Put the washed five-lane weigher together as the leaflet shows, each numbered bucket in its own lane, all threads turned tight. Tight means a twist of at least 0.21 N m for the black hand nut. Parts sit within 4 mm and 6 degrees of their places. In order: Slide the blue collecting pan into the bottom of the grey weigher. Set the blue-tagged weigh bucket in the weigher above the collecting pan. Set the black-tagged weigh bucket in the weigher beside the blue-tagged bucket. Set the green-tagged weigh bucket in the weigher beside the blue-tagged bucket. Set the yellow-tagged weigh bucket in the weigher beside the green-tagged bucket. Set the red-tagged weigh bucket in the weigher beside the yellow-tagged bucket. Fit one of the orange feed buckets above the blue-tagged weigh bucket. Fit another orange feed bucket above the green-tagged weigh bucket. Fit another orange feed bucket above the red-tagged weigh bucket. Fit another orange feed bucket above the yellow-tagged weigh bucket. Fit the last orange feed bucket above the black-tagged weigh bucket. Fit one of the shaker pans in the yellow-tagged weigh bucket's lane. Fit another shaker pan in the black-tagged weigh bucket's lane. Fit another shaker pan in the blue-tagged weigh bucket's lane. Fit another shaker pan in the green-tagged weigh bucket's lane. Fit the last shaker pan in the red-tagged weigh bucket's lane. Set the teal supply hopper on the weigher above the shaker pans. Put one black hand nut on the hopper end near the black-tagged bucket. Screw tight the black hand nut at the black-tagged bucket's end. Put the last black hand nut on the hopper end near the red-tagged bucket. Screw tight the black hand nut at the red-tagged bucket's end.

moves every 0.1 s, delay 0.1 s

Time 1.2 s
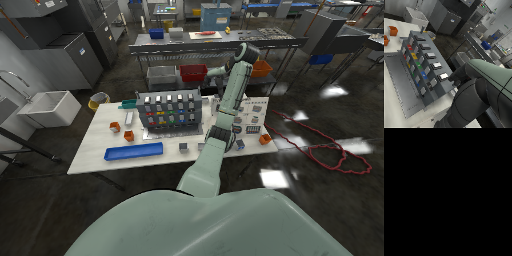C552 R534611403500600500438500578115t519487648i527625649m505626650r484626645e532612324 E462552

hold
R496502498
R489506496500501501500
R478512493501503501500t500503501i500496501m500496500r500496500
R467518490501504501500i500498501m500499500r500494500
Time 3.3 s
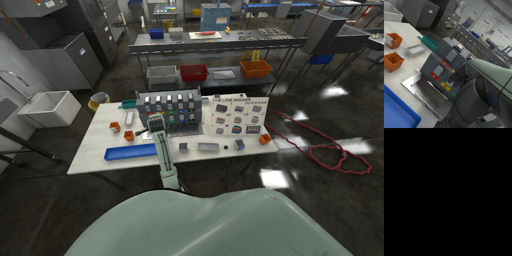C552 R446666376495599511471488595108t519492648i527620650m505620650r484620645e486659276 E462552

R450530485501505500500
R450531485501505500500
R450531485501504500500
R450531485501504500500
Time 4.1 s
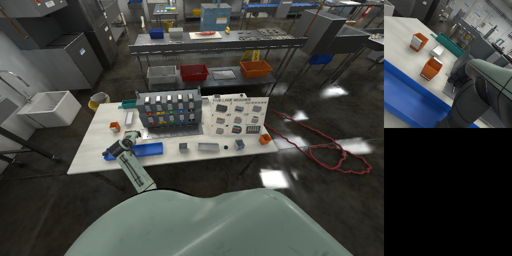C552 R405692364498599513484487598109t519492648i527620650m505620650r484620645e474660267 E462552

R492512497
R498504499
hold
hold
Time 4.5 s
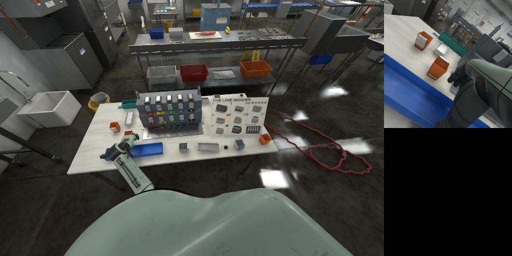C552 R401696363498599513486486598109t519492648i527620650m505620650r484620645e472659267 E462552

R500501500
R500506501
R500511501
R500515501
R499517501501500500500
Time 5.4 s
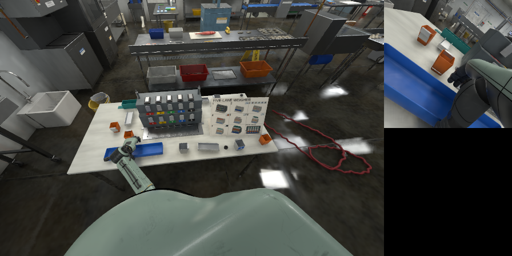C552 R401707364498599514486486598109t519492648i527620650m505620650r484620645e472659266 E462552

R500505500
hold
hold
Rt500503500i500499500m500498500r500498500
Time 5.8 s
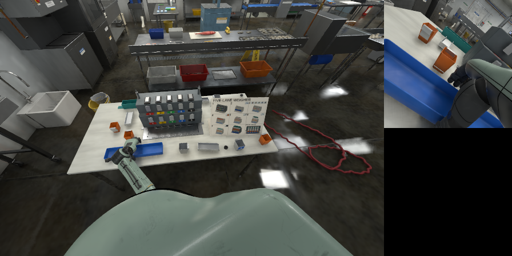C552 R401709364498599514486486598109t519492648i527620650m505620650r484620645e472659266 E462552

Rt500506500i500495500m500495500r500495500
Rt500509500i500492500m500492500r500492500
Rt500510500i500490500m500490500r500490500
Rt500511500i500490500m500489500r500489500
Rt500507500i500490500m500489500r500489500
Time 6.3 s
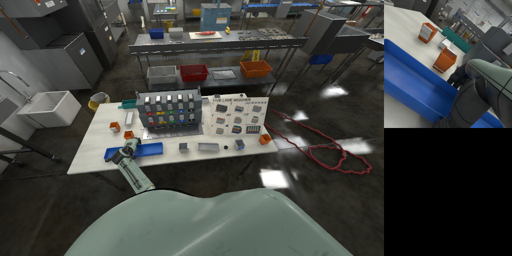C552 R401709364498599514486486598088t519503649i527610650m505610650r484610645e472659266 E462552

Rt500498500i500489500m500489500r500489500
Rt500507501i500499500m500501500r500499500
Rt500521500i500497500m500501500r500499500
Rt501534498i500494500m500499499
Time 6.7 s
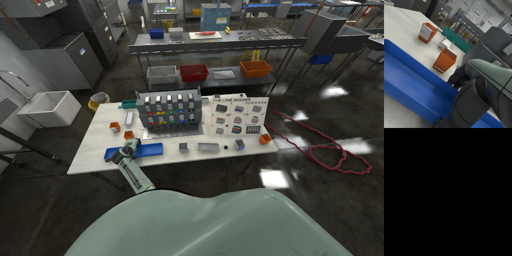C552 R401709363498599514486486598083t520502649i527604650m505604650r484603645e472659266 E462552

Rt501532498i500488500m500494499r500497500
R500500500t500530497i500484500m500491499
Rt500529497m500490499
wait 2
R500493500
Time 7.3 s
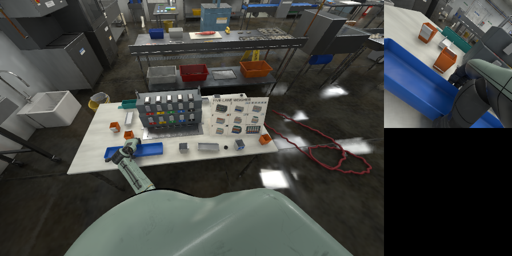C552 R401709363498599514486486598080t520507649i527606650m505606650r483606645e472659266 E462552

R501485500
R506476503
R513469506
R522464512501501500500t499529497
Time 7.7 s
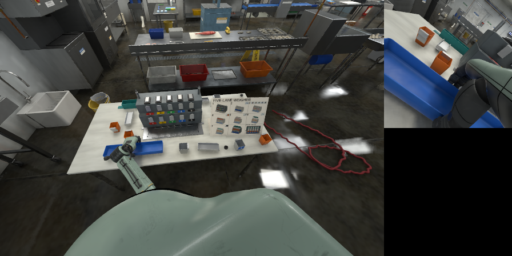C552 R403701364498599514486486598080t520507649i527606650m505606650r483606645e473660266 E462552

R531461517501502500500
R535460519501502500500
R536460520501502500500
R536460521500502499500
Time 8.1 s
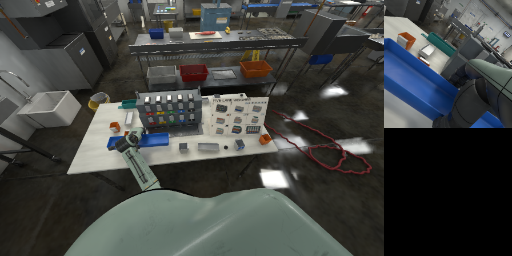C552 R416684371498599516488484598080t520507649i527606650m505606650r483606645e476660268 E462552

R536460521500502499500
R536460521500502500500
R536461521500503500500
R537460522499503499500
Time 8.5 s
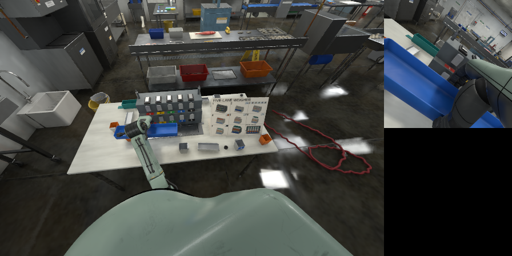C552 R432667381498599516491484598080t520507649i527606650m505606650r483606645e477658275 E462552

R537461521499502499500t498529497m501491499r501495500
R533466519499502500500
R529472516
R521479511
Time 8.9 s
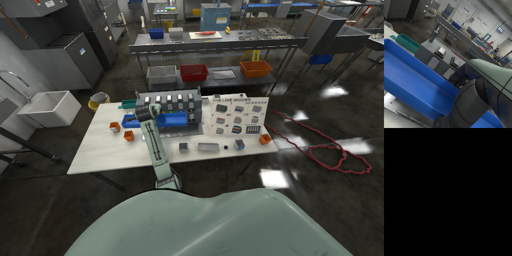C552 R448652390499599514494485599080t519507649i527606650m505606650r484607645e479653287 E462552

R514486507500501499500
R507493503
hold
hold
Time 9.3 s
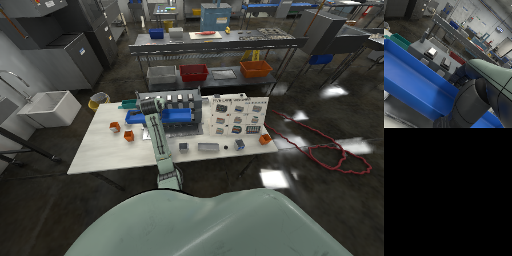C552 R453647392499599514495486599080t519507649i527606650m506606650r484607645e480650293 E462552

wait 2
R500501500
R500506500e500506501
R500513500e499514502
R500519500e500520501
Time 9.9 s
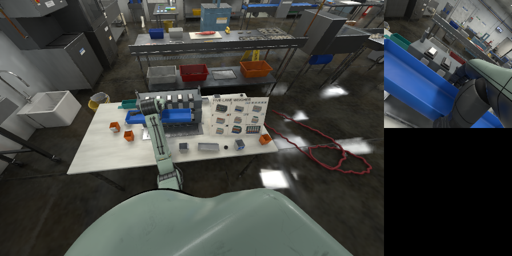C552 R453647392499599514495486599080t519507649i527606650m506606650r484607645e480650292 E462552

R500524500t500529497r500495500e500522499
R500525499e501522498
R500522499e500521499
R500520500e500520500
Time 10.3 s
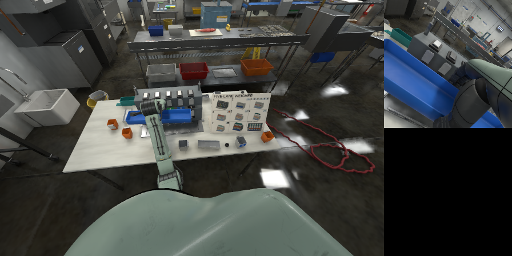C552 R453648392500599514495486599080t519507649i527606650m505606650r484607645e481651292 E462552

R500520500e500520501
R500520500e500520501
R500518500e499519502
R500518499e500519501
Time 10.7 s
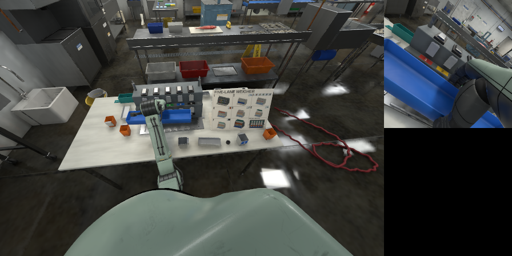C552 R453649392500599514495486599080t519507649i527606650m505606650r484607645e481651292 E462552

R500518499e500519501
R500517500e499519502
R500513500e498517505
R500506500
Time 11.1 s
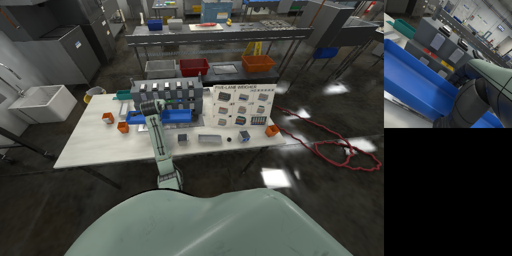C552 R453648392500599514495486599080t519507649i527606650m505606650r484607645e480651292 E462552

hold
Rt501529497m500491499
hold
hold
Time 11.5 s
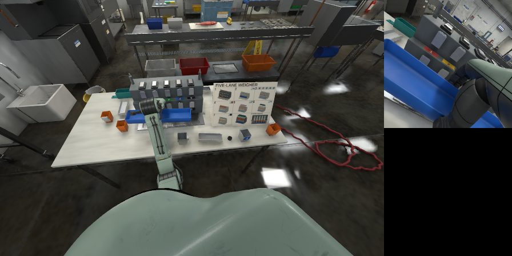C552 R453647392499599514495486599080t519507649i527606650m505606650r484607645e480650293 E462552

R506504503500499500500
R514508507500498501500
R524513512499497501500
R530516515499496500500
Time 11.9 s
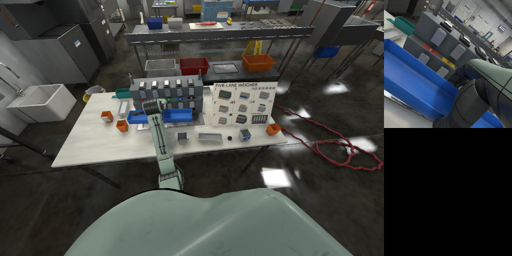C552 R457649395499599514493486599080t519507649i527606650m505606650r484607645e484651293 E462552

R525515513500496500500
R516511509500497500500
R508505504
hold
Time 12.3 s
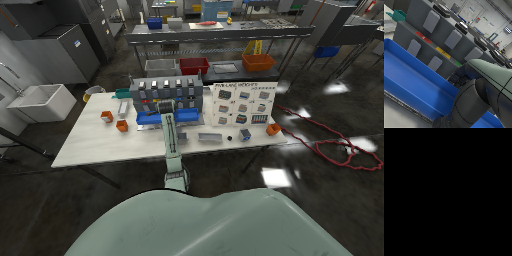C552 R466655399498599513488487598080t519507649i527606650m505606650r484607645e488651293 E462552

hold
hold
R500504500
R501510501500500499500
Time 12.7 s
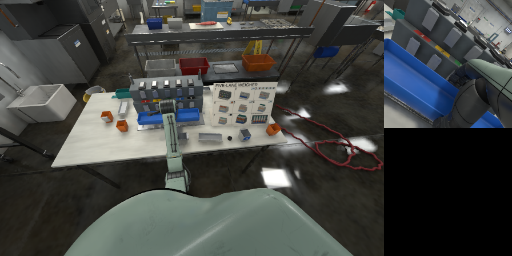C552 R467656400498599513488487598080t519507649i527606650m505606650r484607645e488651293 E462552

R501514502
R501514502499500500500
R501515502497500500500
R501515502496500499500
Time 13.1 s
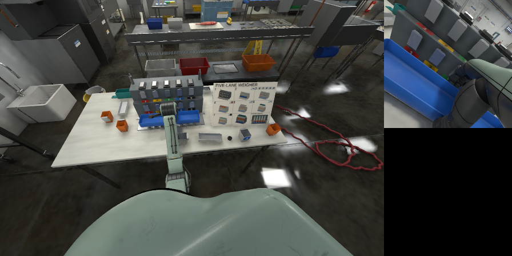C552 R467662401499599511488489599080t519507649i527606650m505606650r484607645e489652292 E462552

R500515503495500499500
R499515503494500499500
R499514503494500499500
R500511502493500499500
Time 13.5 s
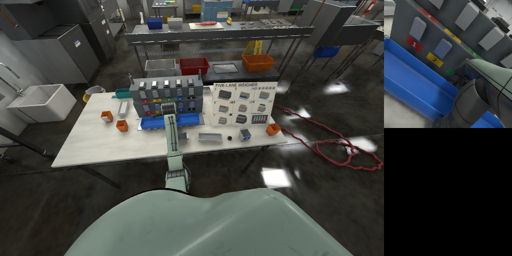C552 R467669401500600503487497599080t519507649i527606650m505606650r484607645e489651294 E462552

R500508502493500499500
R500506503494500500500
R500503502496500500500
hold
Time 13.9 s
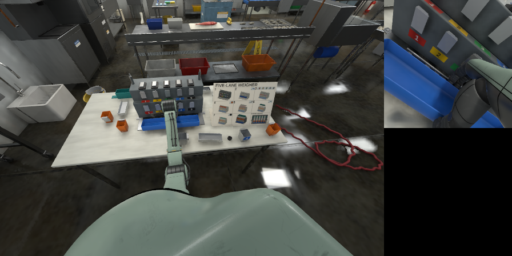C552 R467673402501600493487507599080t519507649i527606650m505606650r484606645e488648299 E462552

hold
hold
R500498499t500522499i500488500m500494500r501497500
R500498498t500507500i500496500m500498500r500499500
Rt500499500i500501500m500501500r500501500
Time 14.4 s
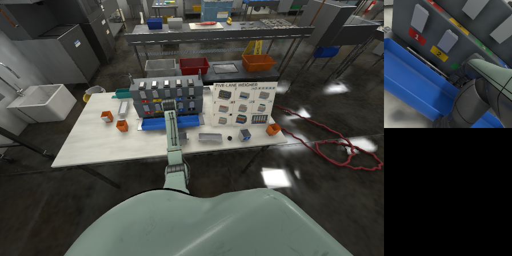C552 R467673402501600492487508599080t520507649i527606650m505606650r484606645e488647299 E462552

hold
Ri500501500m500501500r500501500
Rt500499500i500501500m500501500r500502500
Rt500498500i500503500m500503500r500504500
